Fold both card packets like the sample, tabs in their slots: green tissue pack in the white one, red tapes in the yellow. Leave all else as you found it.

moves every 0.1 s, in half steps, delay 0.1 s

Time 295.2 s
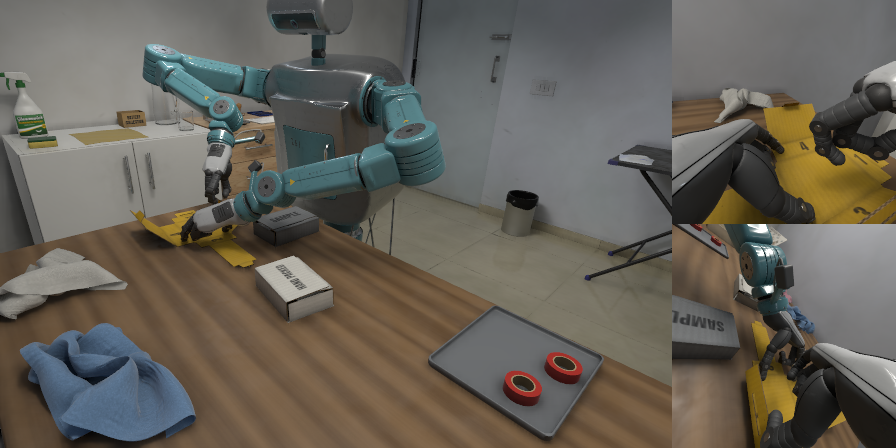C524 R433588474499600491490491401031t516515607i516578608m506544575e380517544 L430599454459572557581500558053t516500625i515407625m506457574e537543427

Lt483505497
hold
R499500497
R500500496 Lt483506496
hold
R499502497 Lt484506496i500498499
Lt484507497
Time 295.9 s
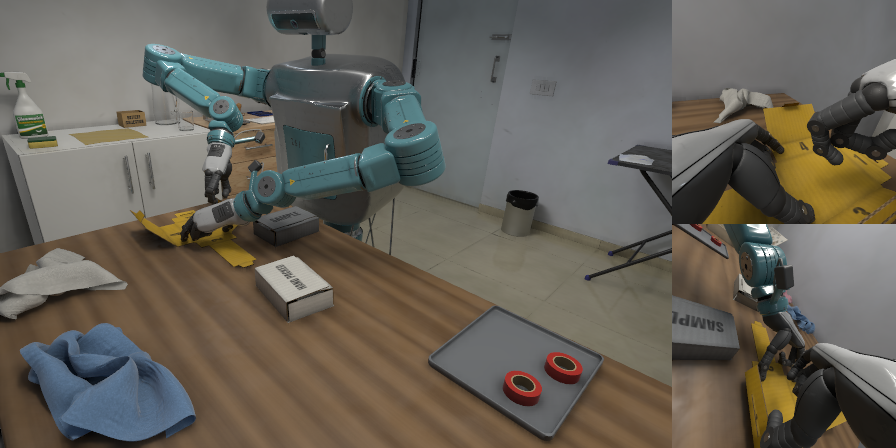C524 R433588474499600491490491401031t516515607i516578608m506544575e381517543 L430599455459572557581500558054t515500624i515406626m506457574e537543427

Lt484508497
R497502501501502498500t499497503i499503504 L506520502t484507497i500497500
R484500509498512493500i499503505 L506510502t483508496i500497500
R467500517498524488500t500498503 L506500502496502500500
R459500523497532486500t500499502 L504488506490508503500t484509496i500498500
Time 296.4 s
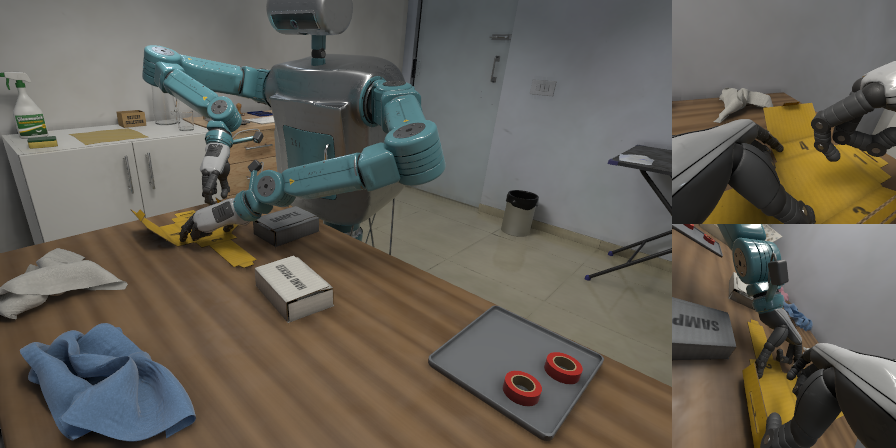C524 R431588475502600491484491402035t515512610i515581612m506544575e380518545 L430599455460572557581499558059t513503624i515403625m506457574e536543427

R459502523497532486500 L502482507483516504500t488505497i500499500
R459502523498532488500e480508539 L497484512479524505500t495501499
R458502524499532487500e485506537 L496488516477528504500t508497503i500501501
R458502524497532486500 L498494516477530504500t514495504
R459502523497530486500 L499496514477530504500t513495503i500501500
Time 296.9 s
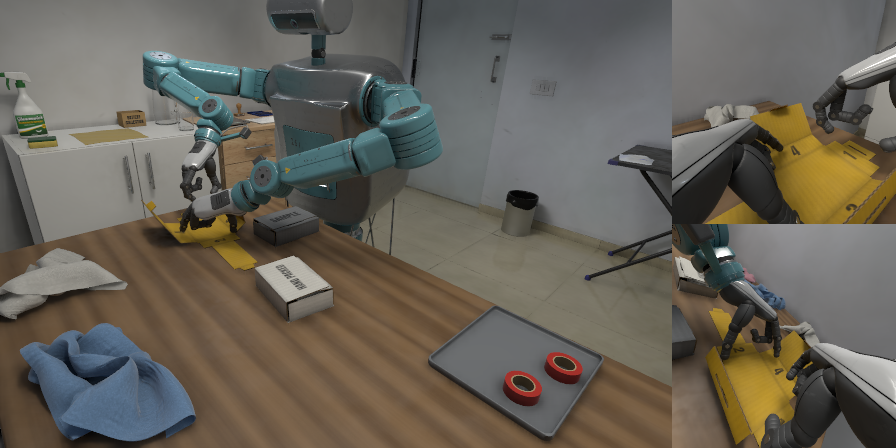C524 R421588481511598487455493411036t515512612i515581613m506544575e374521555 L430596457468580551590510542064t504508622i515402625m506457574e534536426

R459500523499530487500 L498494516477530504500t508497501
R459500523499532487500 L498494516478528502500
R460502525498532488500 L498496516476528501500
R461506523496530488500e491508539 L498496516476528501500
R467522519498526488500 L500496517478530502500
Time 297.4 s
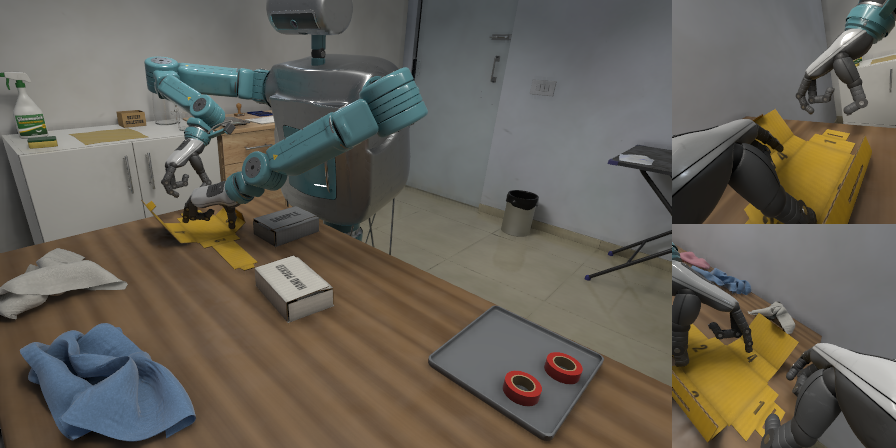C524 R410588487518596480431498427036t515512612i515581613m506544575e371525567 L430595461478589540597519513060t515504624i515403625m506457574e525522427

R475536514499520491500 L500496517477530504500
R486528508 L498498516475528503500
R495510502 L500498517476528501500
R500502500500500500500 L500496517478530502500
L500496517478530502500
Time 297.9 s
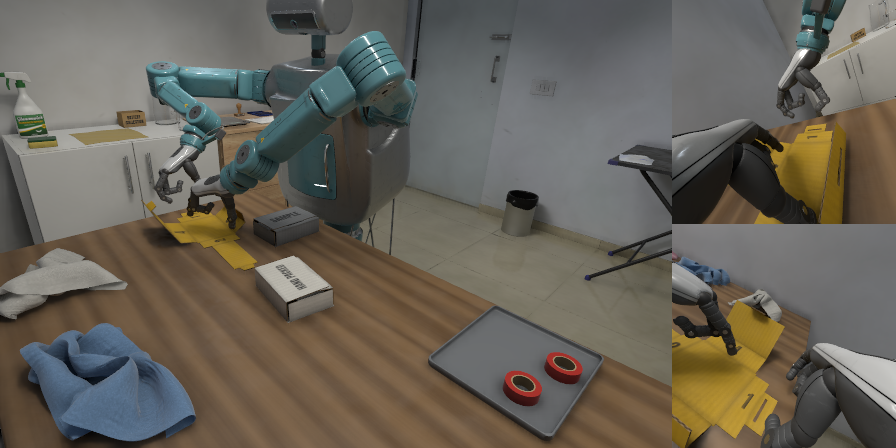C524 R406593489521595477423501436036t515512612i515581613m506544575e370529571 L430594465484596525596521483060t515504624i515403625m506457574e515510432

L500496517478528502500
L499496519477528504500
L499498519477528504500
L500498517475528503500
L500496517476530501500
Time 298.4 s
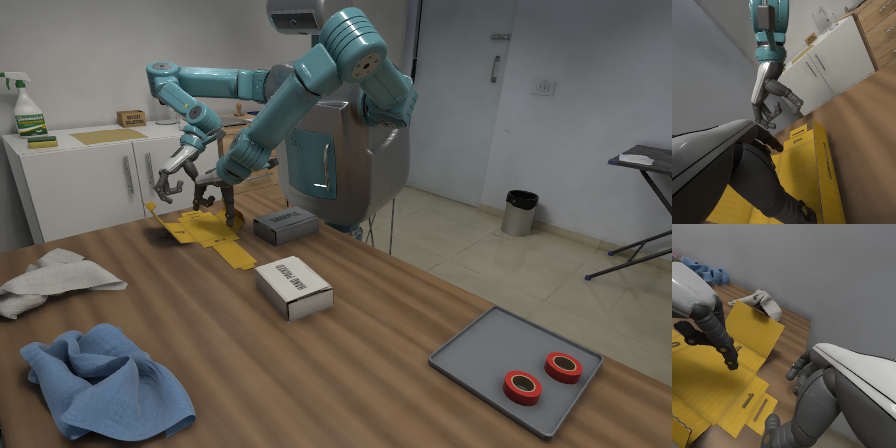C524 R406593489521595477423501436036t515512612i515581613m506544575e370529571 L430593469485599508587517454060t515504624i515403625m506457574e507501438

L500496517478530502500
L500498517478528502500
L502498518477528504500
L502496518475528503500
L500498515478526502500
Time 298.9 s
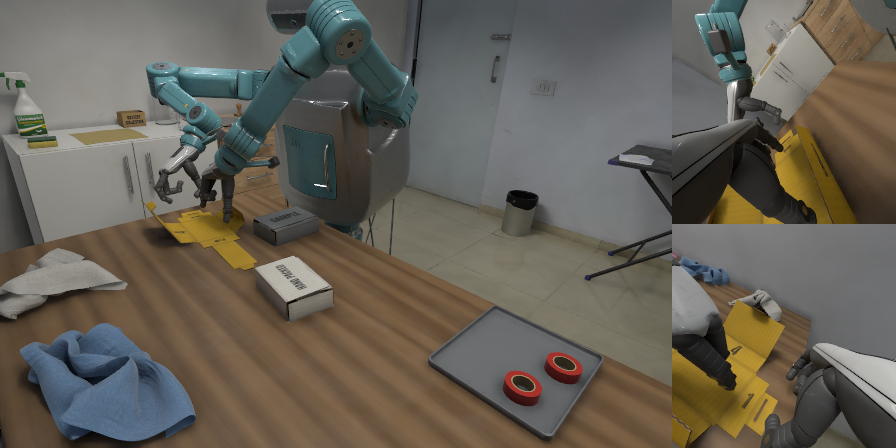C524 R406593489521595477423501436036t515512612i515581613m506544575e370529571 L430592473483598491572506431060t515504624i515403625m506457574e501494446

L500500511487518501500
L500500504
hold
hold
hold
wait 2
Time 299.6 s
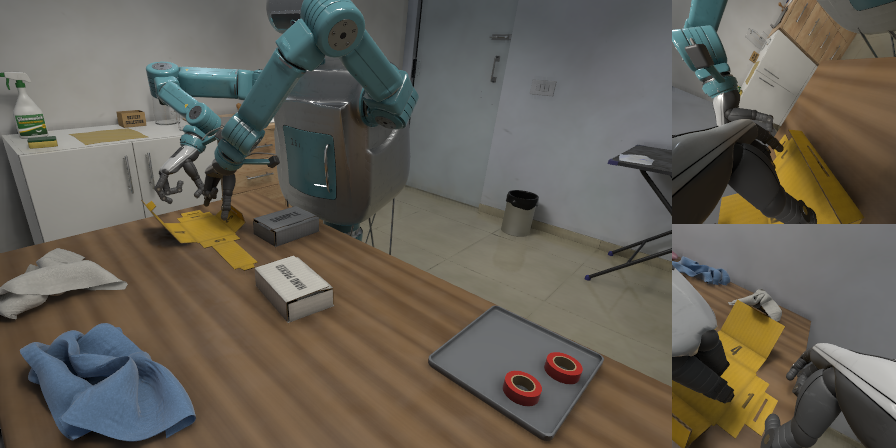C524 R406593489521595477423501436036t515512612i515581613m506544575e370529571 L430592474481597484564500423060t515504624i515403625m506457574e498491450

R499498502
hold
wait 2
R514500501500506500500 L511498500500504500500
R526500504500510500500 L520494499500508500500
R523500502 L516494498
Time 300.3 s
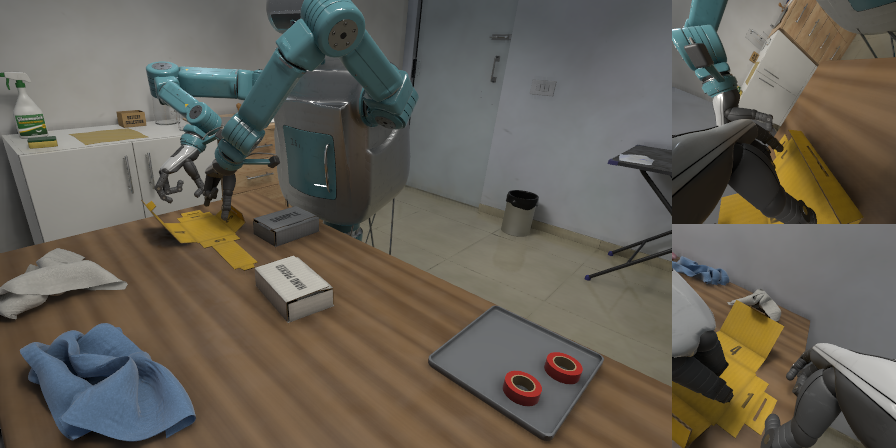C524 R407593490520595477422501437036t515512612i515581613m506544575e370529570 L431592474481597485563500422060t515504624i515403625m506457574e499491450

R508500501 L504498500503504499500
hold
L500502500500500500500
hold
L500500500
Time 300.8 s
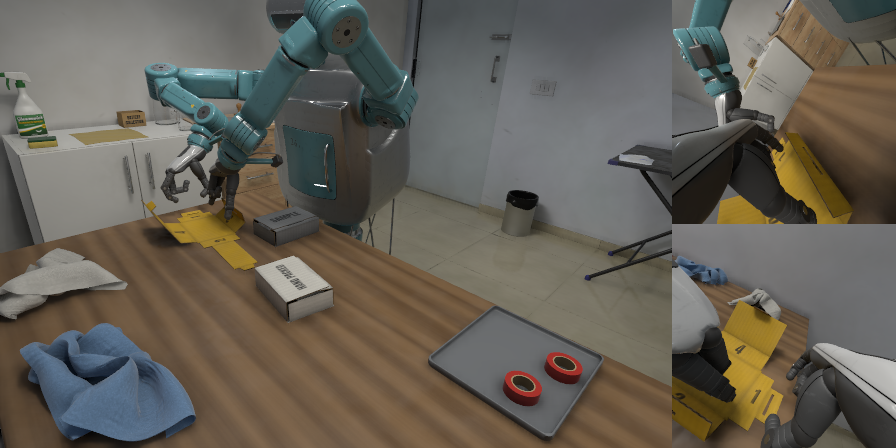C524 R409593490520595476421501439036t515512612i515581613m506544575e370530568 L432591474480597486561501421060t515504624i515403625m506457574e500490450

hold
hold
L500524500
L500546500
L498548499
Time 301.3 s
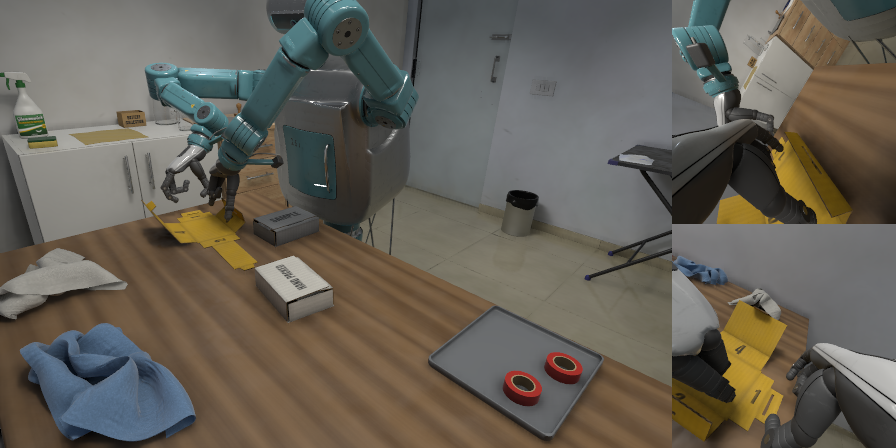C524 R409593490520595476421501439036t515512612i515581613m506544575e370529568 L433593474480597486561501421060t515504624i515403625m506457574e499492448

R500504500 L498536499
R501524503499502502500 L501520503496502505500
R499544502e501524492 L503512499492502510500
R499536497e500518494 Lt501498501
Re501508496 Lt501497501
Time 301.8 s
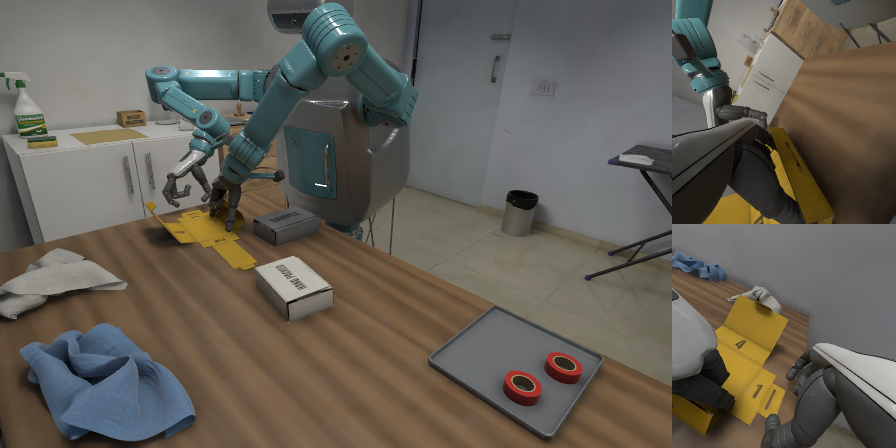C524 R409598490519595476420500440036t515512612i515581613m506544575e370532567 L432599475477596483560500420061t514506624i514403625m506457574e500499443

Lt501497501
hold
Lt501497501
Lt501496501
R500502500 Lt502496501
R498504499500498500500 L501514498t502496500i502501501
R498510499
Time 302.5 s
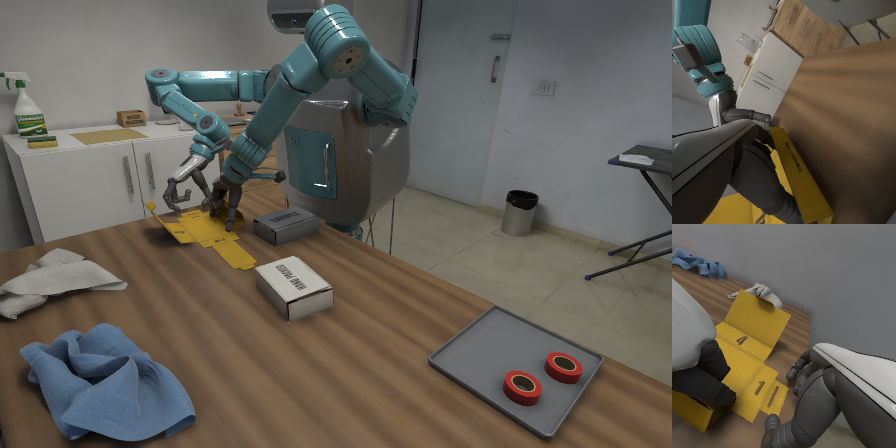C524 R409599490519595476420500440036t515512612i515581613m506544575e370533566 L432599474476595482560500420061t515505624i515402625m506457574e500500443

R499514497 L501514498502500501500
R499518497501500498500 Lt502495501
hold
hold
R500504500i500501500 Lt503494501
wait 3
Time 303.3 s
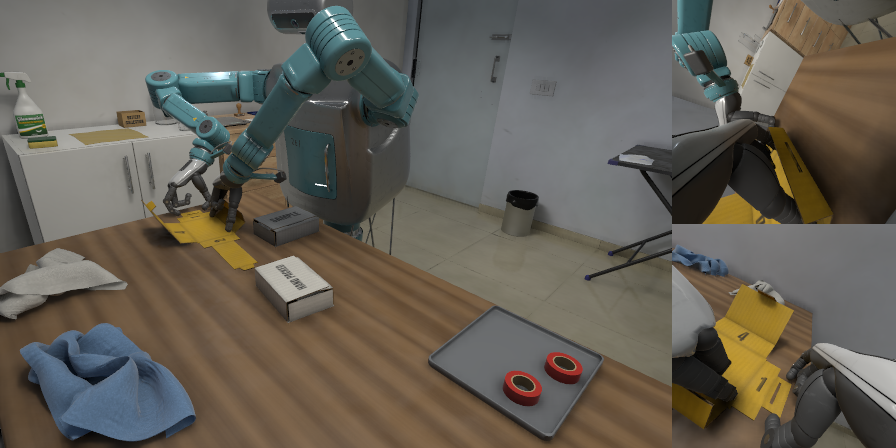C524 R409602490519595476421501439036t515512611i515582612m506544575e370535567 L432599474476595482561500420061t514505624i515402626m506457574e501500442

Rt501503496i501497496 Lt503493501
R499508497t501505495i501495495 Lt503493502
R500510496i501495496 Lt504493502i502502500
Rt501505498i501496499
R500504500t500505500i500498500 Lt504492501
Rt500503500i500500499
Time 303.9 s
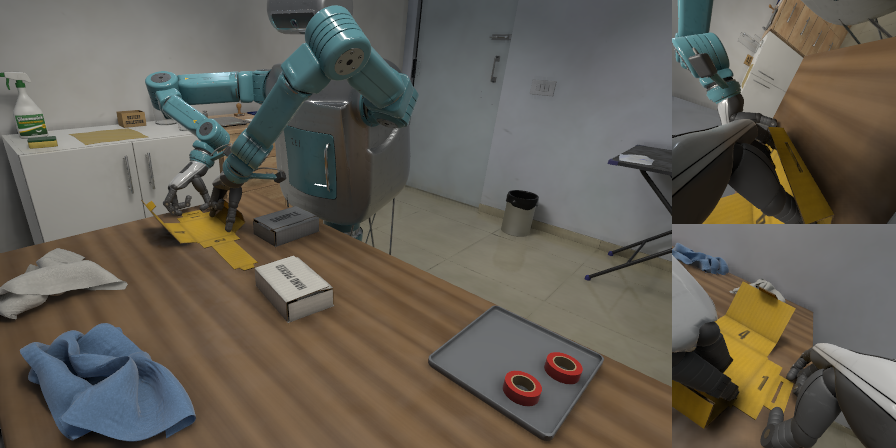C524 R409603490519595476421501439028t516518607i516577608m506544575e371536566 L432599474476595482561500421061t515505624i515402625m506457574e501500442

Rt500503499i500496499m500500499
Rt500506498i501492498m500500497 Lt504492502
Rt500508498i501489497 L501514498
Rm500500497 Lt504491502i502503501
Rm500500497
Rm500500497
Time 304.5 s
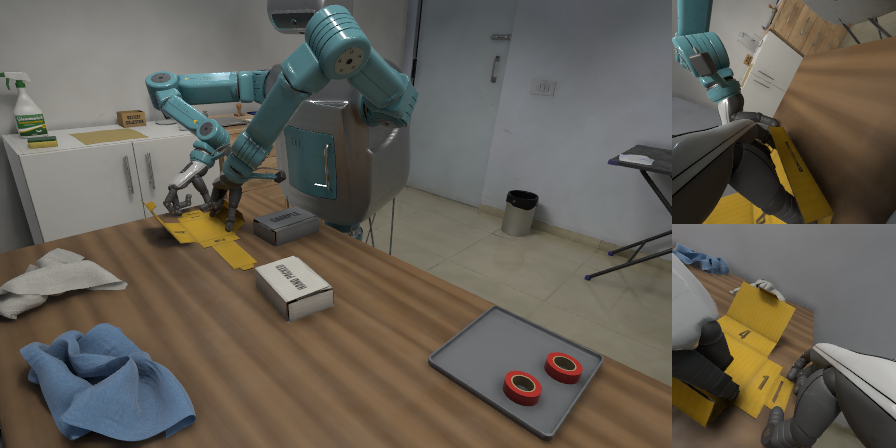C524 R410604490519595476421501439027t516518607i516577607m506544571e371536566 L432599474476595482561500421060t515504625i516402625m506457574e500500442

R498500499502500501500m500500497 Li501504501
R497494501505500504500 Lt504491501
R497486501510500508500m501500497e504476478
R499478497518500514500
R503474493521500517500m500500497 Li501505502
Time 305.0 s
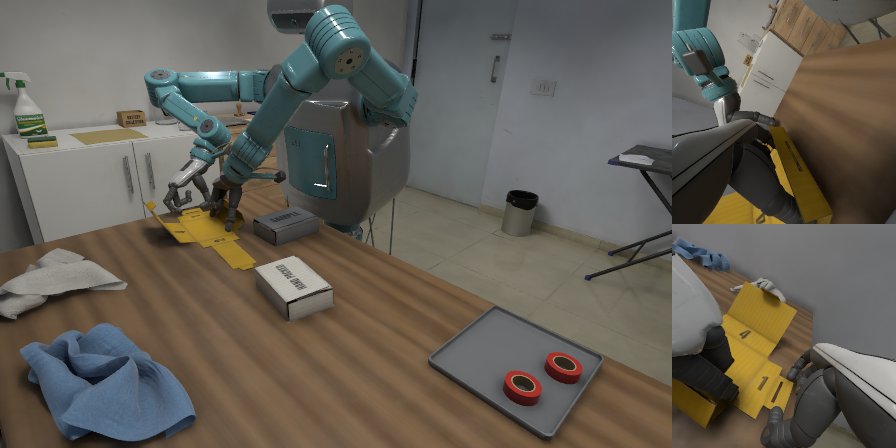C524 R410602490516597481421501439027t517518607i516577608m506544566e371534564 L432599474476595482561500420060t515504624i516401625m506457574e500500442

R504476491519500516500
R506480490516500513500m500501498
R506482490516500513500 Lt503494501i500503501
R507482488516500513500 Lt501497500i500501500m500500499
R508484486516500513500 Lt501498500
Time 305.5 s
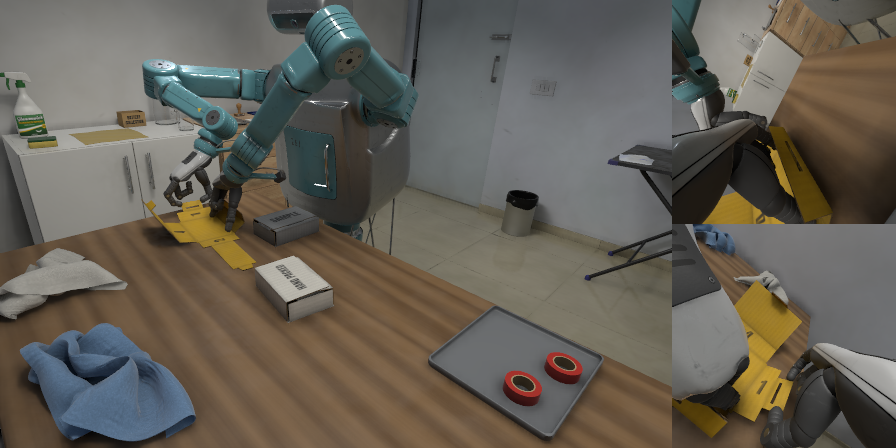C524 R411596489502600498421501439028t517518607i516577608m507545563e375527551 L432599474476595482560500420060t514504624i515402626m506457574e500500442

R508486484516500513500
R510488485516500513500e529478453 Lt501498501m500500499
R507492488512500509500t500505499i501495499
Rt501500500i500499500
R501500498502500501500t500499500i500501500
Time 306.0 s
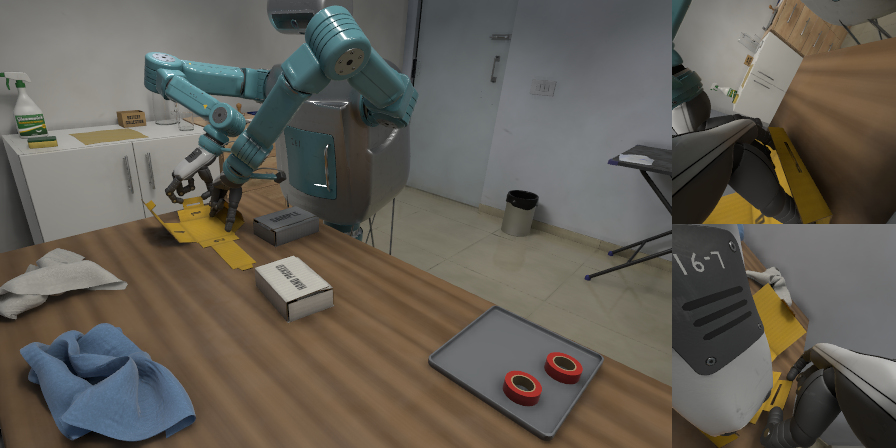C524 R413593486492599511421501439028t517518607i516577608m507545563e382522540 L432599475476595482561500420061t513504624i515402626m506456573e501500442

Rt499498500i499502500
Rt499496502i499504502m500500501
R498502499i499503503m500499505
Rt499497502m500498507
Rm500499507
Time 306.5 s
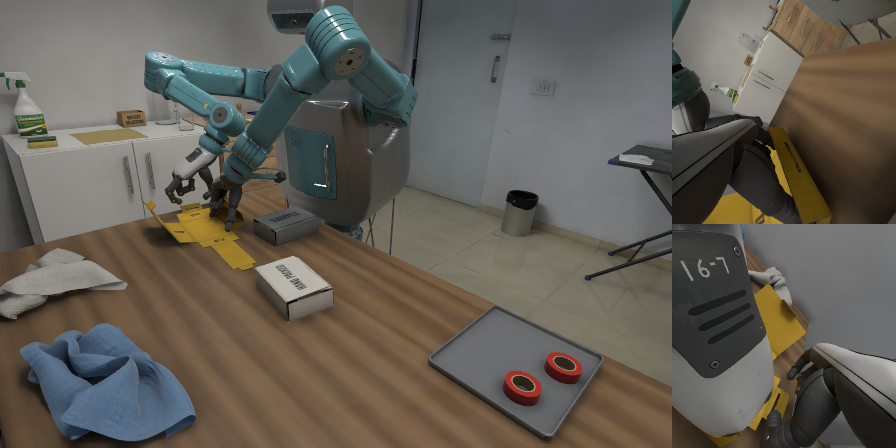C524 R413593486492599511421501439033t516514609i515581610m507544566e382522539 L432599475476595482561500420061t513505624i515402626m506456573e501500442

R493492506498500499500m500500506
R485474518497500497500
R482470519497500497500
R490484509
hold
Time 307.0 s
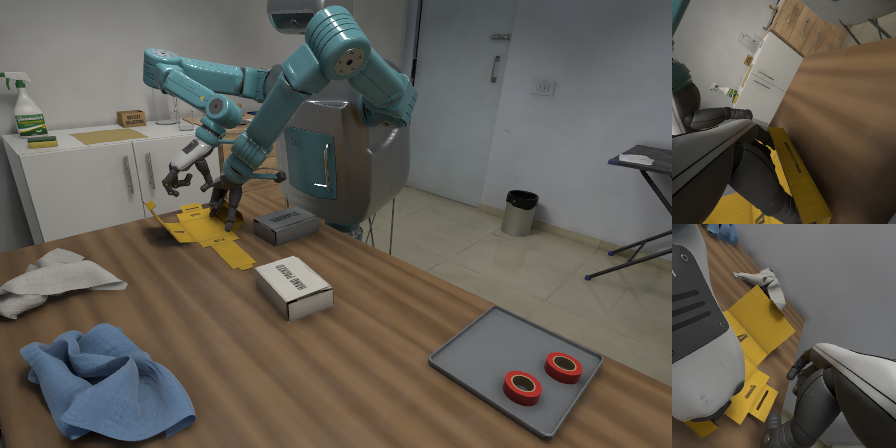C524 R410589489494599509421501439034t515513610i515581611m507544574e380520544 L432599475476595482561500420061t513505624i514402626m506456573e501500442

R501500498500500500500
hold
R498502499498498499500t501502498i501498497
R496506499496486500500t500503500i500497500
R494510498491472501500t500502498i500498498
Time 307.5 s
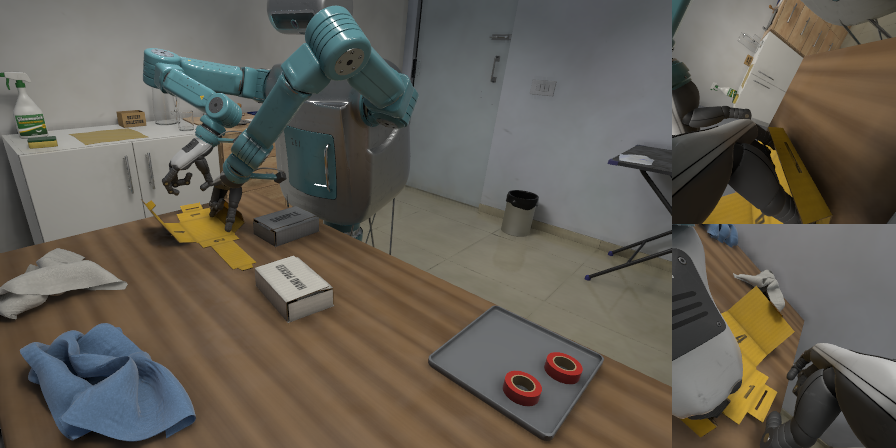C524 R410588489494599508422500438032t516514609i516579609m507544574e379519545 L432599475476595482561500420061t513504624i514402626m506456573e501500442

R494512498489466500500t500502499i500498499
R495514496487464499500t500500498i500500498e481506544
R495514496487464501500
R494512498488464502500
R496512499489466500500
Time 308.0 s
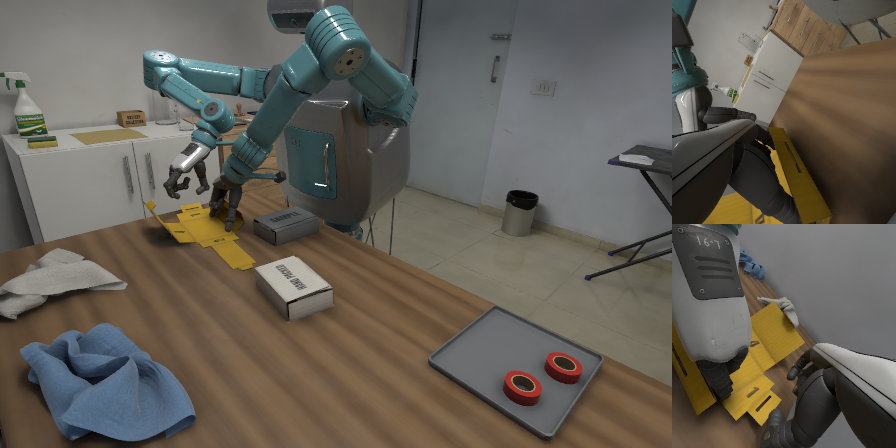C524 R409591488492600495445492417030t516516607i516578608m507544574e374521555 L432599475476595482561500420061t513504624i514402626m506456573e501500442

R494512498487466499500
R494512498487464499500
R494512498487464499500
R495512496489466500500e491510546
R493512495489466500500e495508541
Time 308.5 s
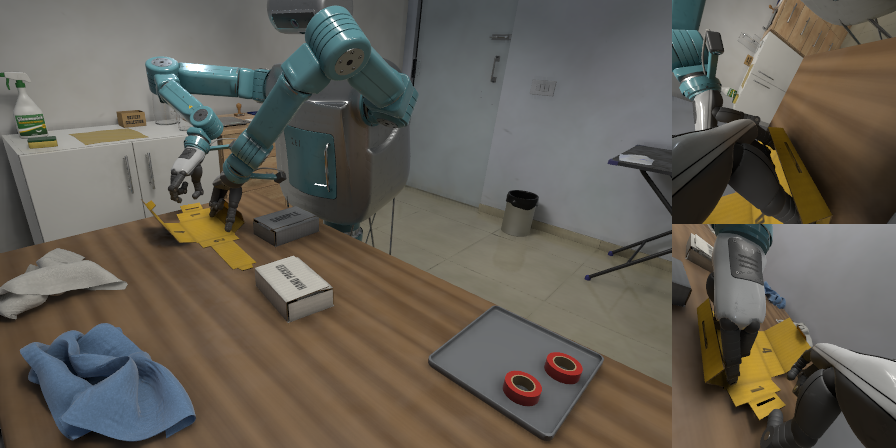C524 R408594487495598482474482405030t516516607i516578608m507544574e370526569 L432599475476595482561500420061t513505624i515402626m506456573e501500442

R493512495487464501500e495508541
R494512498487464501500
R494512498487466499500
R494514498489468500500
R497522497494480500500
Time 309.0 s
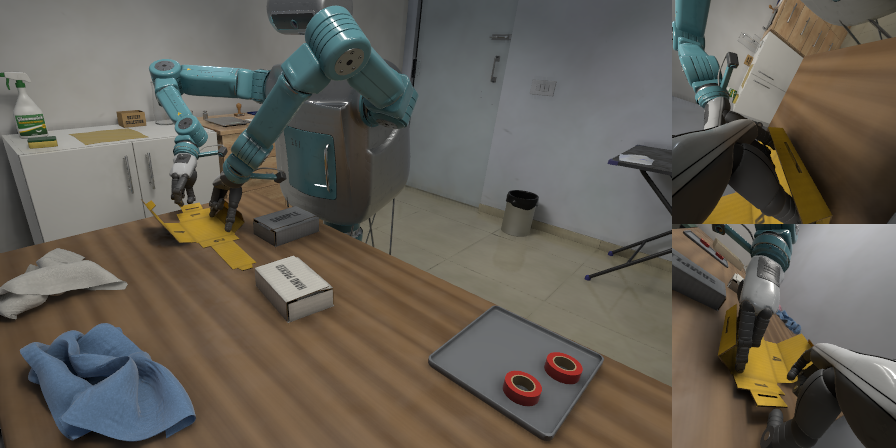C524 R407597486502596471505471404030t516516607i516578608m507544574e369528579 L432599475476595482561500420061t513504624i514402626m506456573e501500442

R500526494498492499500
R507518488
R511506483
R512502481
R510500485
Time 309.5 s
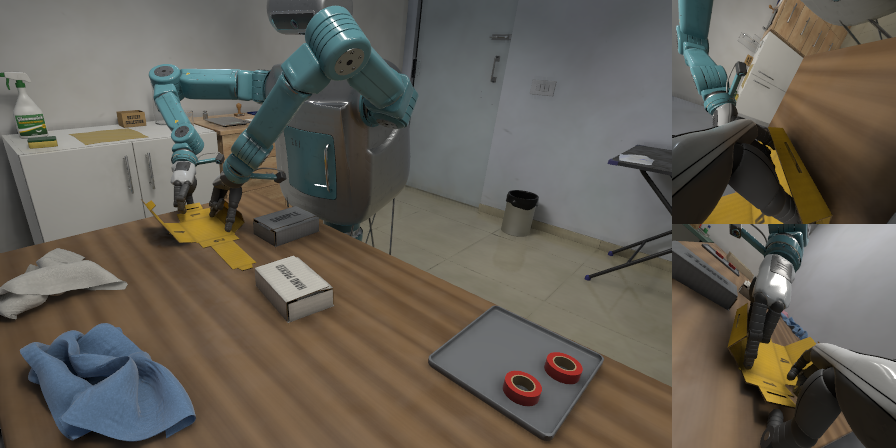C524 R409601483504595469511469405030t516516607i516578608m507544574e369532577 L432599475476595482561500420061t513504624i514402626m506456573e501500442

R506496490
R500492494502500501500
R503480493504500501500
R506472490
R506478491
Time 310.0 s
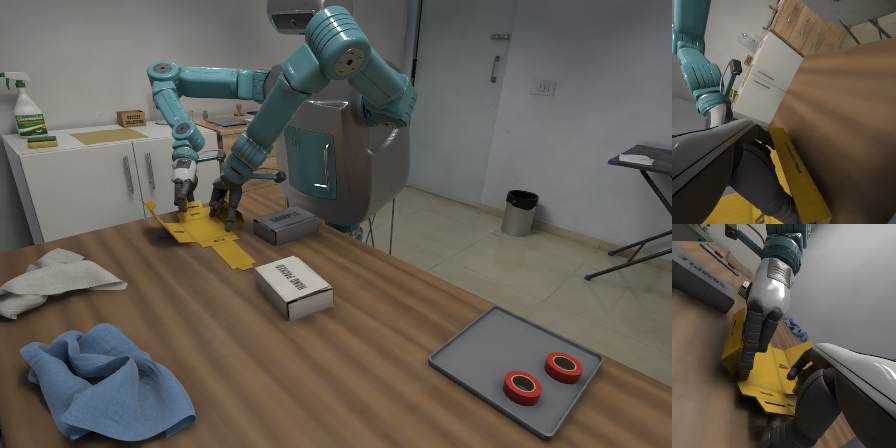C524 R410598481503596471511471405030t516516607i516578608m507544574e369530574 L432599475476595482561500420061t513505624i514402626m506456573e501500442

hold
hold
hold
R506490490503500499500
R513478477e509470467
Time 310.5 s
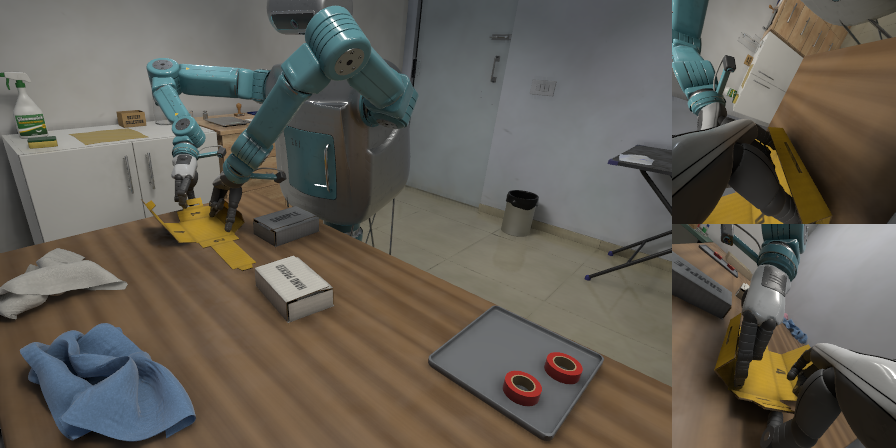C524 R411596480503596471511471405030t516516607i516578608m507544574e370527573 L432599475476595482561500420061t513505624i514402626m506456573e501500442

R521476469504500500500
R521484468506500500500
R521494468508500501500
R521498468508500501500
R519502473508500501500
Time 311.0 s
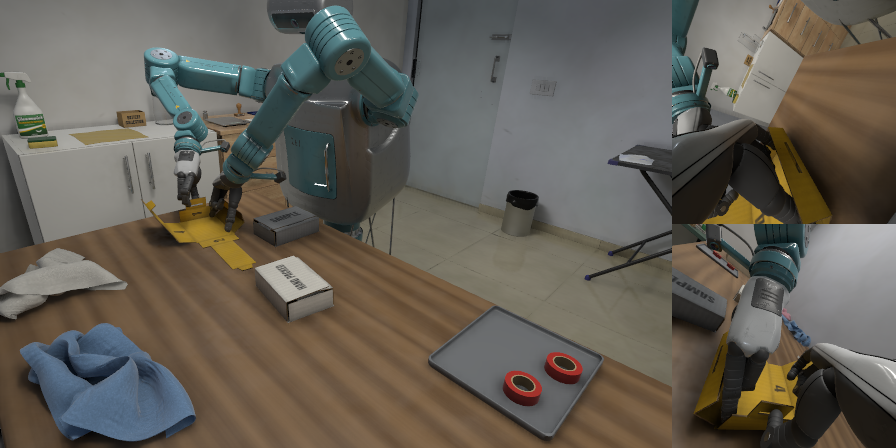C524 R416592473503597476511476404031t515515607i516578608m507544574e372520562 L432599475476595482561500420060t513504624i514402626m506456573e501500442

R512504479508500501500
R510506487510500502500t502501499
R507508488510500502500t503502499
R506508491509500499500
R504508495509500499500t504503498
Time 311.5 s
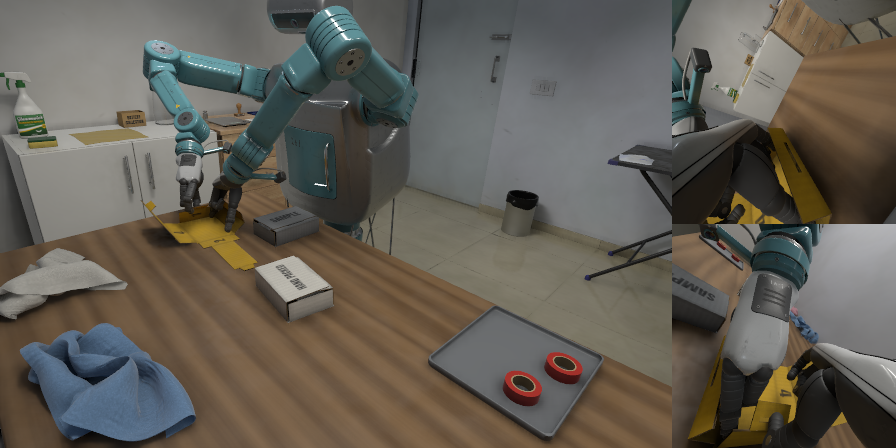C524 R419593470501599484512484402032t513514608i516578608m507544574e376516553 L432599474476595482561501421059t513504624i514404626m506456573e501500442

R501510498511500500500t505503498
R499512504511500500500
R493512508511502500500t505502499
R490514513509502499500t505501499
R488518515506500500500e495504507
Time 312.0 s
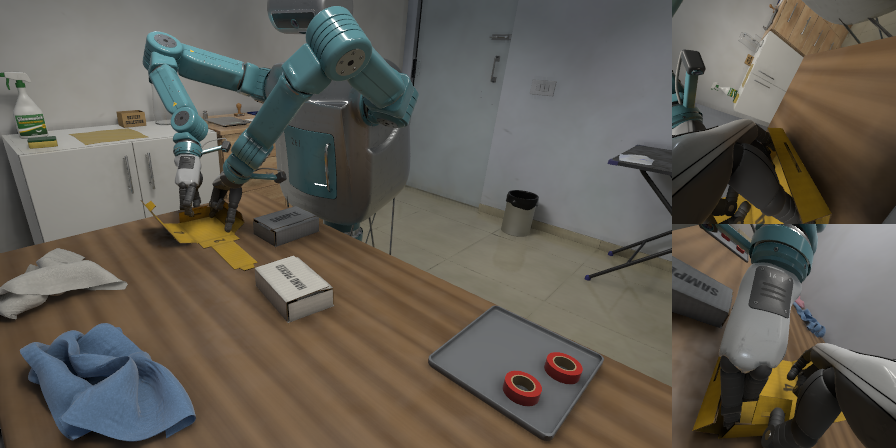C524 R418595471501600493512493401028t516518606i516578608m507544574e379510549 L432599474476595482561501421059t513504624i514404626m506456573e501500442

R489522517506500500500t504498500e489516511
R490524515t502496501
R490526513
Rt502494502
R498520506t503494502
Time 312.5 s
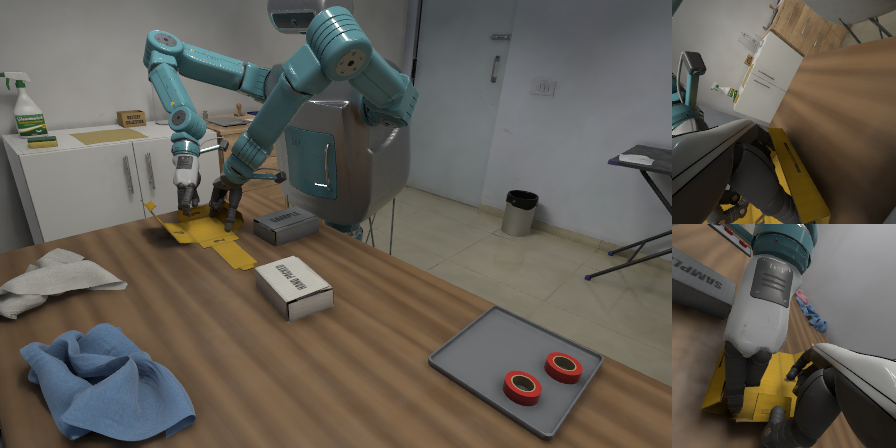C524 R416596474499600497512497401028t516518606i516578608m507544574e379510551 L432599474475595482561501421059t513505624i514404626m506456573e501501442

R497500503497500497500t502495501e486518518
R496476505494500498500t500497500e487506527
R493456508492500499500e487492538
R492448510492500499500t498501500
R493464506t498502500
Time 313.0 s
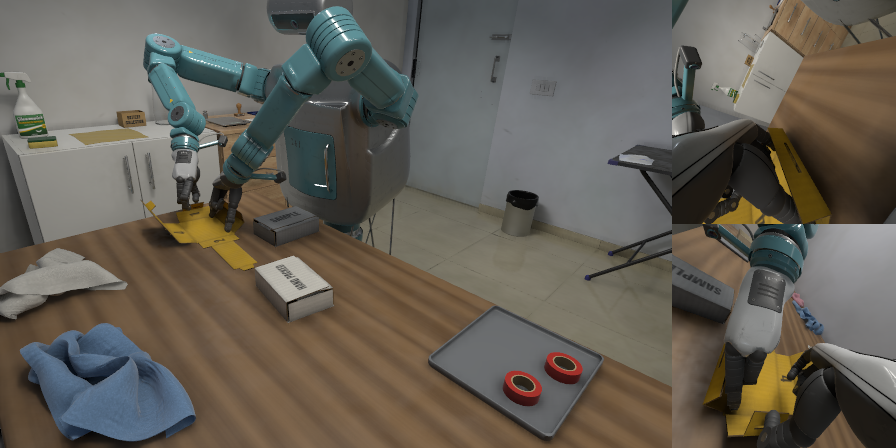C524 R415591475501600493512493401033t518513608i516578608m507544574e376511556 L432599474475595482561501421060t513505624i514404626m506456573e501501442

hold
hold
Rt499501499
R498502499
hold
hold
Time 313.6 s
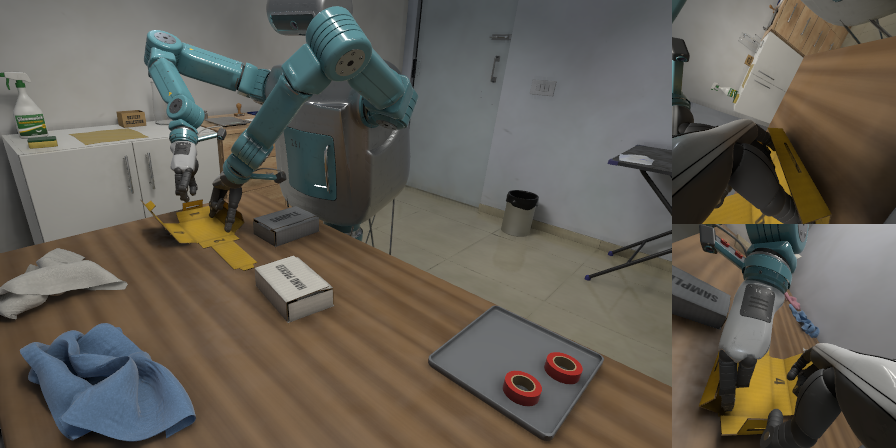C524 R415588476501600491512491401030t516516607i516578608m507544574e376509559 L432599474475595482561501421060t513505624i514404626m506456573e501500442

R496502499
hold
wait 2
R479488526e487500540 L501504498
R461476549e478506577 L501492498t502499500
R469478540 L501468498t502501500i501498500m500500501
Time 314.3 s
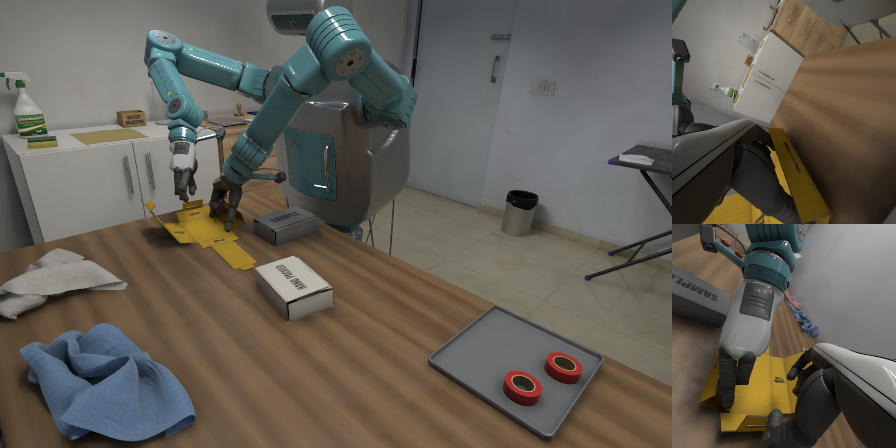C524 R413587478501600492512492401030t516516607i516578608m507544574e375509562 L432599474476595482561501421059t513504624i514403626m506456573e501500442

R490494515 L503448497t501503500m500500502
L505440493
L505444493
L503464497
R500500500
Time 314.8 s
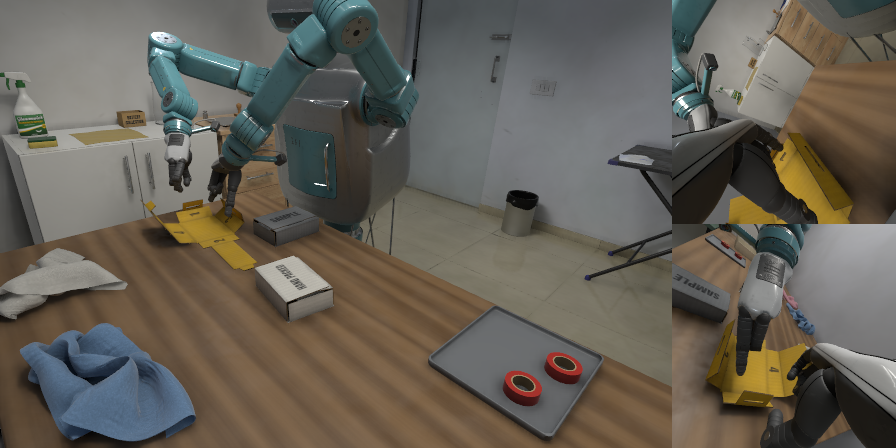C524 R409585483501600491512491401030t516516607i516578608m507544574e373509570 L433587473476595483560501420063t515506625i515401626m506456574e504488448

hold
hold
hold
hold
hold
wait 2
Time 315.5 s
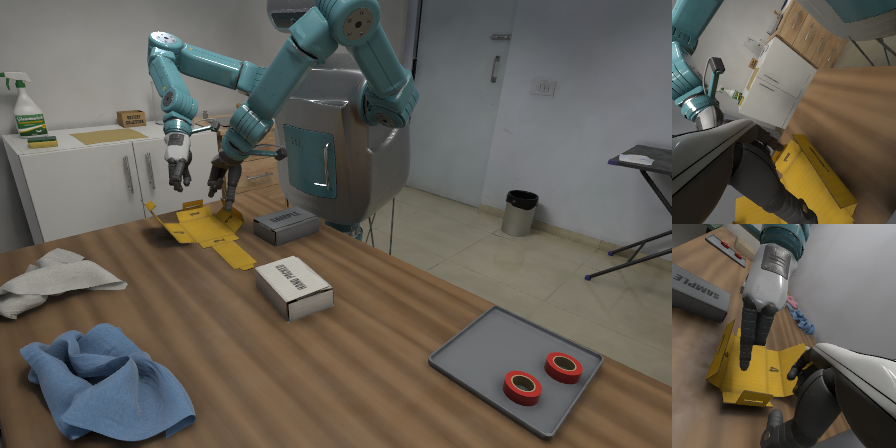C524 R409584483501600492512491401030t516516607i516578608m507544574e373509570 L433585473476595483560501420063t515506625i515401626m506456575e504486449

Rt500499501i500501502
Rt501495508i499507510
Rt503487515i498517516
Rt498479514i500522512
Rt497480508
Rt499487502i501505501
Rt501495500i501502501
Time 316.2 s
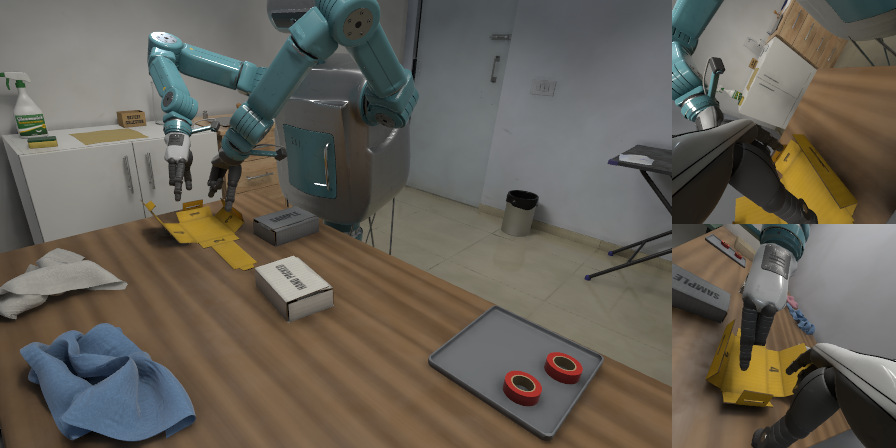C524 R409584483501600492512491401063t515495624i515602624m507544574e373509570 L433585473476595483560501420063t515506625i515401626m506456575e504486449

Rt500497499i500503499
hold
hold
Ri500503499
hold
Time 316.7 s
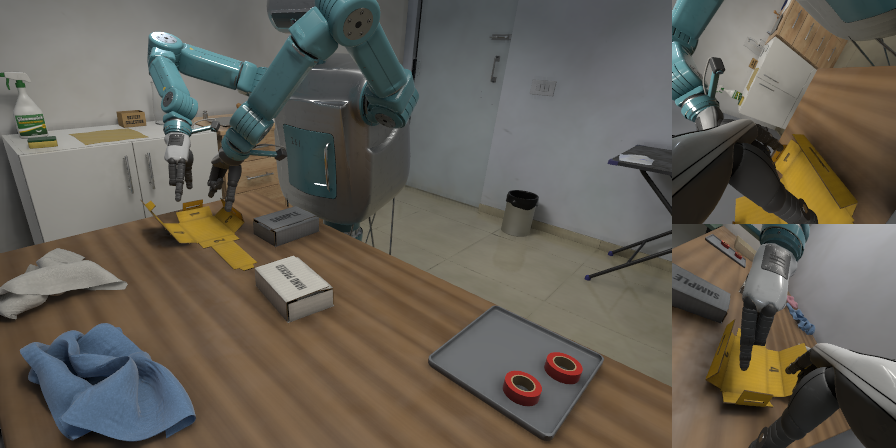C524 R409585483501600492512491401071t515488623i515603625m507544574e373509570 L433585473476595483560501420063t515506625i515401626m506456575e504486449

hold
Li500499500
Lt500503499i500496499
Lt500505499i500495499
Lt500505499i500495499
Lt500504499
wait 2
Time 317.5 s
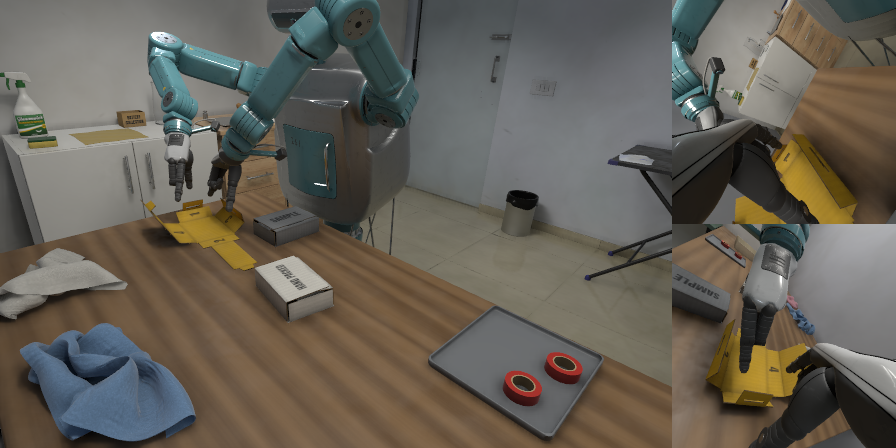C524 R409585483501600492512491401071t515488623i515604624m507544574e373509570 L433585473476595483560501420071t515512623i515396624m506456575e504486449

hold
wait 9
L502502490506486500500t500496501i500510502
L505504483512472498500t500491501i500516501
L507506477516466498500t500489501i500516496
L507506477515466500500t500489500i500513489
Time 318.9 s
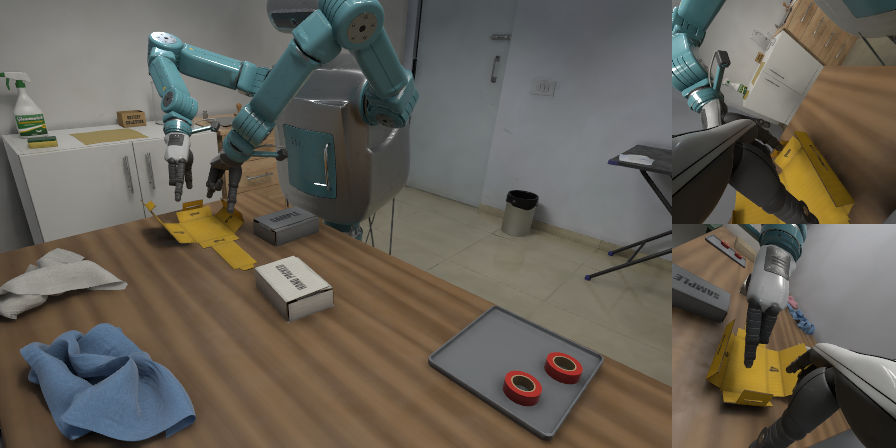C524 R409585483501600492512491401071t515488623i515604624m507544574e373509570 L434586471478596484568504427063t515508624i515405625m506456575e507488447

L507506477515464500500t500489495i500505492
L507506477516464498500t500488488i500503493
L507506477516466498500t501493495i500500499m500500499
R504500500499498502500t500508502i500496501 L507506477513466499500t500501503i500502498
R520500493500490506500t500510502i500494501 L507506477515466500500t500501500i500500498m499500500
